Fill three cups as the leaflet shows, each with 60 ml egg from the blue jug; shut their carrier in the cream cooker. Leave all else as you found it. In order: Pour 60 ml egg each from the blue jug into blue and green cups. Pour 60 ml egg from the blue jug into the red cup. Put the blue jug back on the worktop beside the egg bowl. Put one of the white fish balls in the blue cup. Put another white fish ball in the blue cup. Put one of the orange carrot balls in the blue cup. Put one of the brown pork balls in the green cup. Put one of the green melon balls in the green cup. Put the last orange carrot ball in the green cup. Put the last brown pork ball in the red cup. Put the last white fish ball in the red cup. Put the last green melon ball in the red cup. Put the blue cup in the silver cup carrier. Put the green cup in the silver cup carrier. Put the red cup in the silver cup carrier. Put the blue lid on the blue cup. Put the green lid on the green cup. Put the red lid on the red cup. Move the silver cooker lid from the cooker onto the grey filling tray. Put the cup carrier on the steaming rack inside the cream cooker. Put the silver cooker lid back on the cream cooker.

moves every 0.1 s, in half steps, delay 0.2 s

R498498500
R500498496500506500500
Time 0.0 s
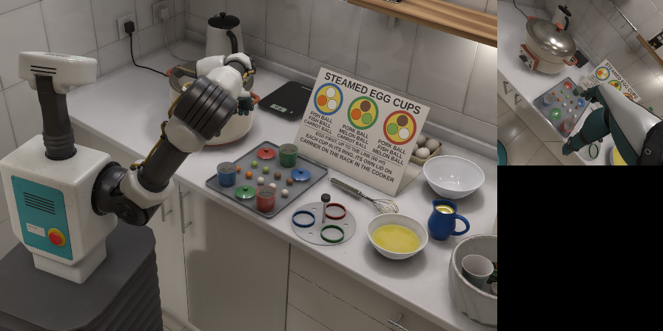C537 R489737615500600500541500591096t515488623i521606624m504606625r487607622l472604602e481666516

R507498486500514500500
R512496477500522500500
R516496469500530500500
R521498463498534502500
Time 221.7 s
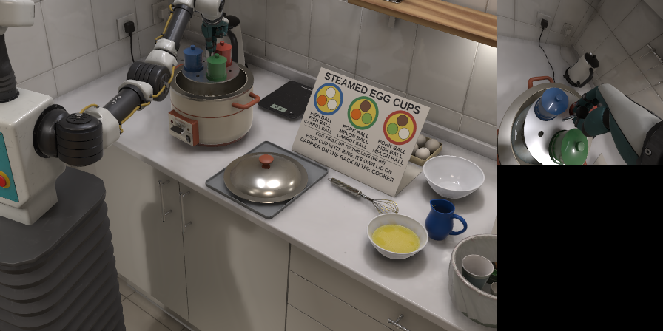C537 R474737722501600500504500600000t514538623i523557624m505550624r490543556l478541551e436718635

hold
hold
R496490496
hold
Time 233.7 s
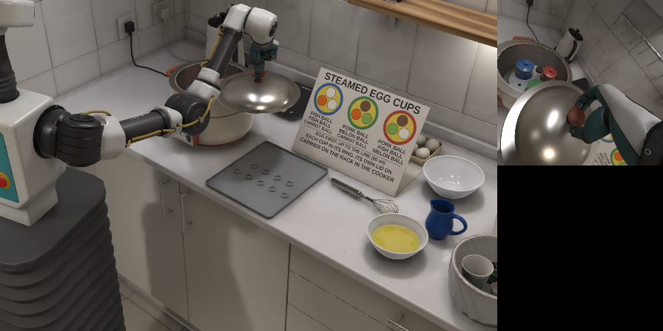C537 R509738688500600500510500599037t515520625i524572625m506572626r490543556l478542551e460732618

R419492577
R421492577502498500500
R423492575502496500500
R425494569
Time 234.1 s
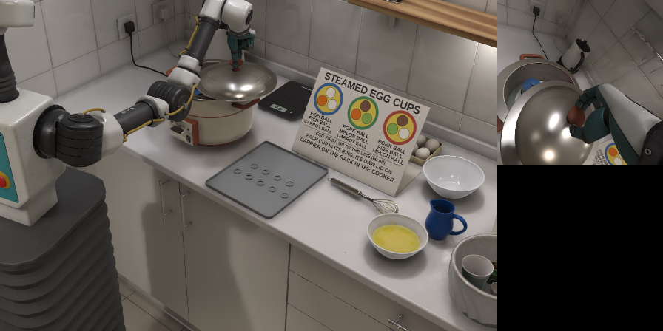C537 R492737705500600500508500600037t515520625i524572625m506572626r490543556l478542551e448728628

R434498560500498498500
R455510541
R477520520
R492514505
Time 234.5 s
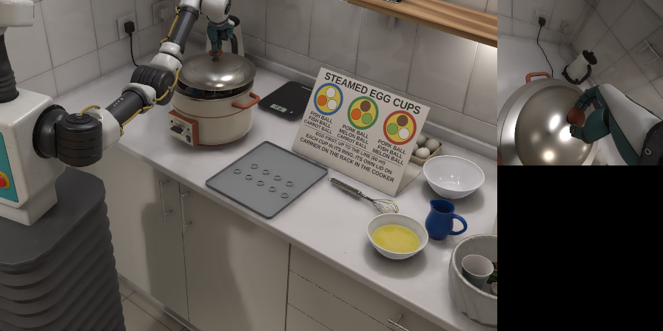C537 R477737720500600500505500600037t515520625i524572625m506572626r490543556l478542551e438719634

R496502498
hold
hold
hold
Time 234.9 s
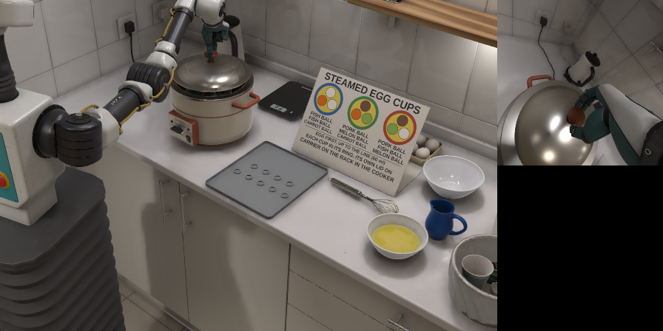C537 R474741723500600500505500600037t515520625i524572625m506572626r490543556l478542551e436719635

hold
hold
R494494496
hold
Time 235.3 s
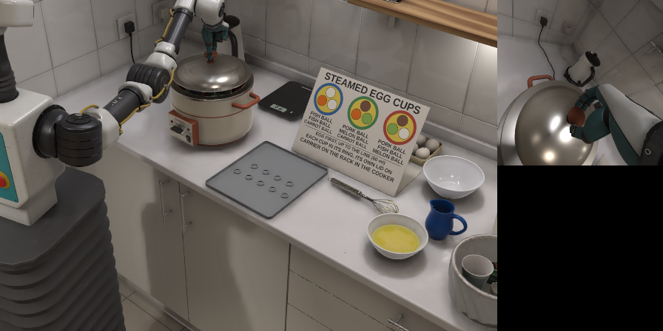C537 R474741723500600500505500600037t515520625i524572625m506572626r490543556l478542551e436720635

hold
hold
R496496498
R498500498
